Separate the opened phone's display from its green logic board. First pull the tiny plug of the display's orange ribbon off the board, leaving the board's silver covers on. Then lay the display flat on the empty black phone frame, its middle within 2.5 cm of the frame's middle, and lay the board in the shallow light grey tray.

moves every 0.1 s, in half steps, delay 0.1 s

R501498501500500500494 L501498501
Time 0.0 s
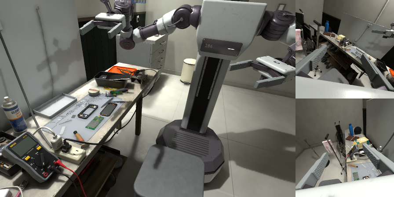C532 R457530395472524407404501529104e474555503 L580547362405513472471492595104e712538382

R501502501 L494498503
R500510497503500500479 L482500502
R497522494507500498500 L460500502497502500500
R494536489513500498471 L436502501494502497500
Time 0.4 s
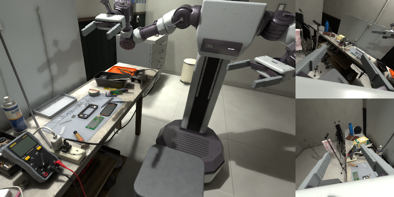C532 R456531395472525407404501529086e474555503 L577547363405513472471492595104e710539381

R489550485517500496500 L414500502494502497500
R488560481521500495462 L395502504494502497500
R487564482521500495500 L388502503493502496500e377532439
R488566481521500495464 L385502503493504496500e373524446
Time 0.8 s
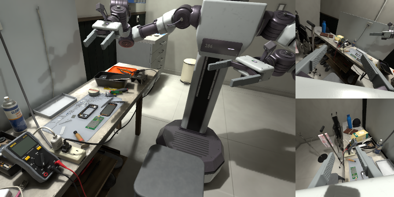C532 R454542391473538411404500529057e472552502 L559548363405513473472497596104e693547370

R491560483520500494500 L388500503493504496500e375518458
R492552485518498495477 L387502505494502497500e374516468
R495538490514498497500 L388502503491502498500
R497526494510500498500 L388502503491502498500
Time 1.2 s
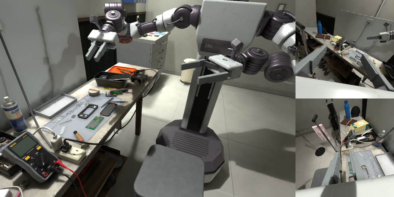C532 R451554387475550417404500529021e469546501 L535548363404515474474502597104e667551361

R500512497 L390500502494504497500
L387500502494504497500
R503498503 L387502502493502496500
L387502502493502496500
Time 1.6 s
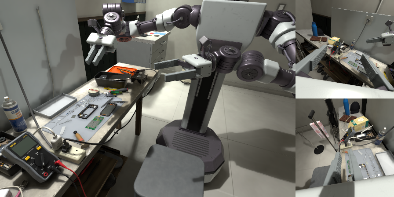C532 R451557387475553419404500529020e468544500 L511549364404515476477508597104e643552360

L387502502493502496500
L388502500493502499500
L387502502493504499500
L388500500493504499500
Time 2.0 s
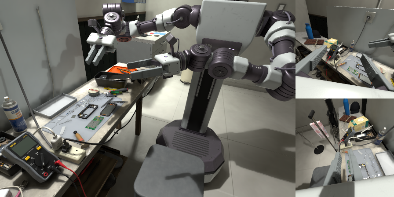C532 R451557387475553419404500529020e468544500 L487550364404516477479513597104e621550363

L398500501494502497500
L409502501494502497500
L432500500494500497500
L456498498
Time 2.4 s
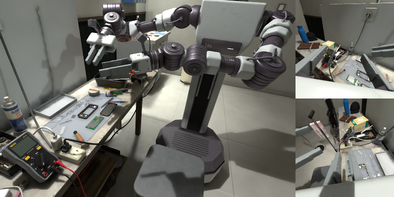C532 R451557387475553419404500529020e468544500 L466550365404517479482518597104e601544371

L480498498
L496500499
hold
L503498500
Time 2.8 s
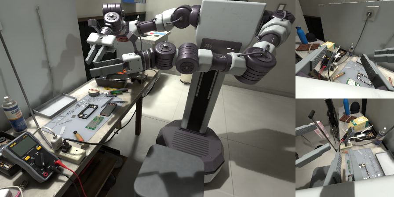C532 R451557387475553419404500529020e468544500 L462551365404517478481519596104e595542375

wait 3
R506496503 L504496501
L506494500
hold
L504496501500502500500
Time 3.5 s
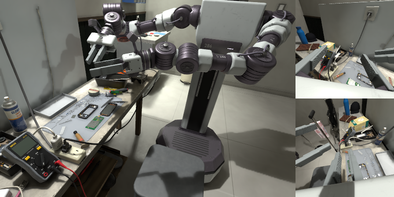C532 R451557387475553419404500529020e468544500 L462550364404517478481519596104e595542375

hold
hold
hold
Re495474512
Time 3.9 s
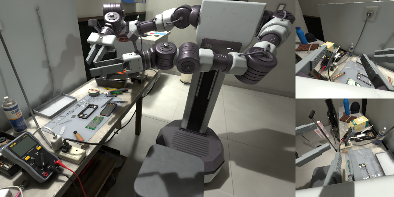C532 R451557387475553419404500529020e468544500 L462550364404518479482519597104e595542374

Re492454520
Re494452519
Re496460516
Re496460513
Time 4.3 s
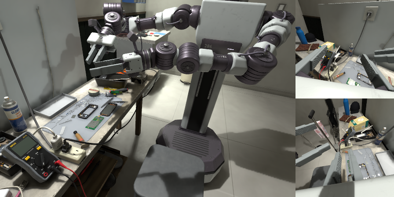C532 R451557387475553419404500529020e467537503 L462550364404518479482519597104e595542374

Re496462513
Re497468506
Re498470509
hold
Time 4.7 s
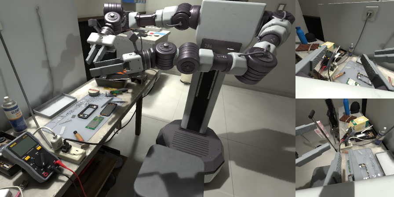C532 R451557387475553419404500529020e467530506 L462550364404518479482519597104e595542374

Re499478501
hold
hold
hold
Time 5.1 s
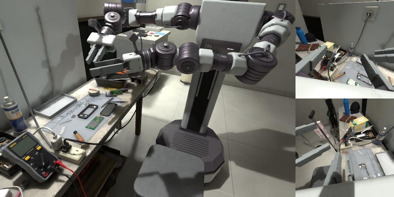C532 R451557387475553419404500529020e467526507 L462550364404518479482519597104e595542374

hold
hold
R503502503 L503502503
R503510503e500510497 L503512503e494512503
R504522501e498524496 L503522503e494524503
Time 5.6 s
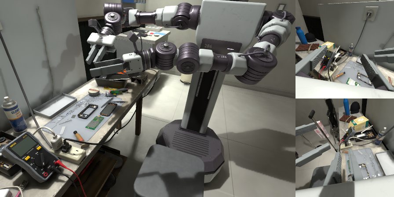C532 R451557387475553419404500529020e467526507 L462550364404518479482519597104e595542374

R503532500e498536496 L503532500e494536503
R503540500e500540497 L503540500e496542504
R501550501e500542500 L503552500e496546504
R503552503e500544500 L503552503e496548504
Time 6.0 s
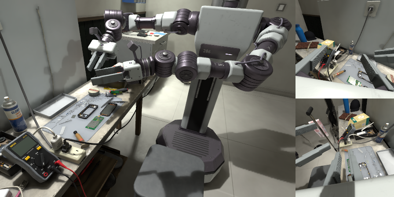C532 R451564387475553419404500529020e467532507 L462557364404518479482519597104e595549374

R501546501e499546499 L503546503e496548504
R501540501e500544497 L503540503e496544504
R501536501e500538497 L503536500e494540503
R503540503e499540499 L503540500e494540503
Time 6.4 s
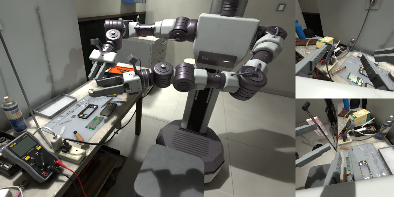C532 R451575387475553419404500529020e467542507 L462568364404518479482519597104e595558375

R504542501e499542499 L503542500e494544503
R503540500e500542497 L503540503e494544503
R501542501e500542497 L503540503e496544504
R501536501e500538497 L503536503e496538502
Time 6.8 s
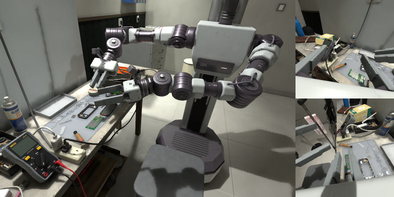C532 R451584387475553419404500529020e467550507 L462577364404518479482519597104e595567375

R503538503e499540499 L503538500e496540502
R503542503e499544499 L503544500e494544503
R501542501e500544497 L503544500e496546504
R501540501e500540497 L501542501e496542504
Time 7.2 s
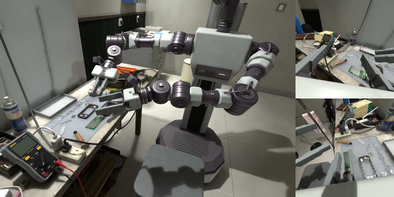C532 R451593387475553419404500529020e467559507 L462587364404518479482519597104e595576375

R504536501e498538496 L503534503e496538502
R504540501e500542497 L503538503e496542502
R501542501e500544497 L503542500e497546503
R501544501e499544499 L501544501e496546504
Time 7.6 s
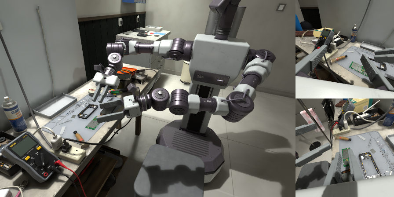C532 R451601387475553419404500529020e467568507 L462595364404518479482519597104e595584375

R501542501e499544499 L501542501e497544503
R501536501e498542496 L503538503e496542502
R501530501e498540496 L504532501e497540500
R503522503e498530496 L503522500e496530502
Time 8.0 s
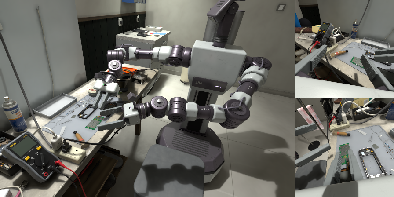C532 R451609387475553419404500529020e467577507 L462603364404518479482519597104e595594375

R503510500e499516499 L501510501
hold
hold
hold
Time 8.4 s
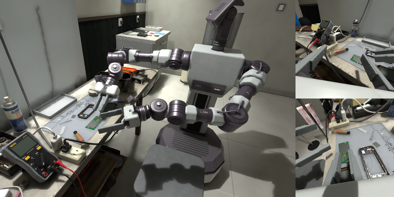C532 R451612387475553419404500529020e467582506 L462606365404517479482519597104e595598374

hold
R501508501 L494506503
R500518503 L483514506
R500528503501498499500 L471528511
R499530504 L467536513499498499500
